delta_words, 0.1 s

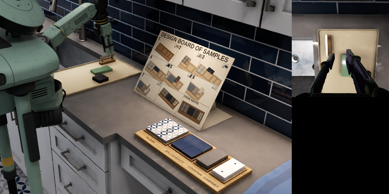R -178 667 1806, 15 98 11, 63 -1 -78, 33. Base. Camera 1681, 1 46 89, 100 -3 0

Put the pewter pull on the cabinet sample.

R left 5 down 2 away 39 tipaway 1 B500500500
